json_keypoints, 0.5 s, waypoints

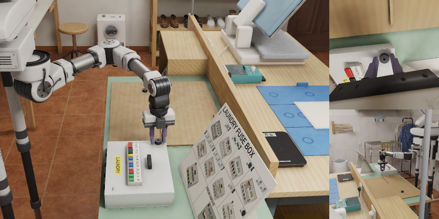R 677 -65 78, 1 0 -100, 99 13 1, 33. Base. Camera 555 -1221 881, 11 86 -50, 99 -10 4
{"arm": {"points": [676.1, -65.2, 197.8, 651.0, -68.3, 77.6, 703.6, -61.3, 78.1]}, "base": [0.0, 0.0, 0.000]}

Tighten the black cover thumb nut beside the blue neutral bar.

{"arm": {"points": [676.3, -64.3, 197.1, 667.5, -65.6, 77.0, 687.4, -62.7, 77.2]}, "base": [-0.5, 0.3, 0.000]}
